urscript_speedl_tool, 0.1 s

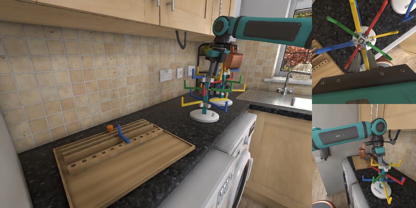R 302 100 797, -7 98 20, 94 -1 35, 22. Base. Camera 363, -1 31 95, 100 2 0

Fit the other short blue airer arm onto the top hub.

speedl(in_tool([0.013, -0.027, -0.090, -0.06, -0.01, 0.26]), a=5)
rq_move(205)
set_base([0.000, 0.000, 0.00])
